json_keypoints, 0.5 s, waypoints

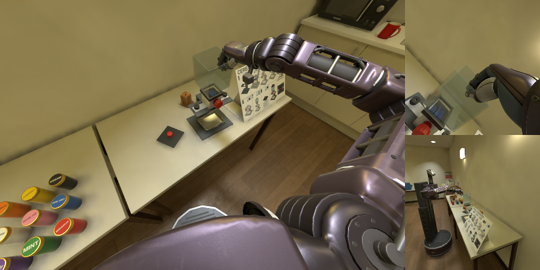R 545 -205 385, 51 14 -85, 73 45 51, 0, tips 13 35 104, 18 46 105, 4 44 106, -10 43 102, -23 45 91. Base. Camera 120 -21 640, 54 -14 -83, -25 -97 0
{"arm": {"points": [484.4, -221.9, 487.3, 538.1, -209.8, 380.2, 552.7, -200.8, 390.4], "thumb": [13.1, 35.1, 104.2], "index": [17.9, 45.9, 105.2], "middle": [4.4, 43.6, 105.6], "ring": [-10.0, 43.2, 102.3], "little": [-23.3, 44.7, 91.4]}, "base": [0.0, 0.0, 0.000]}

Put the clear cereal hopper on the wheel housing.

{"arm": {"points": [492.9, -227.4, 483.6, 547.0, -214.7, 376.8, 561.6, -205.6, 387.1], "thumb": [13.8, 66.1, 86.2], "index": [15.5, 22.8, 92.1], "middle": [4.1, 29.6, 96.6], "ring": [-9.4, 39.2, 100.2], "little": [-23.2, 44.7, 91.4]}, "base": [0.0, 0.1, 0.000]}
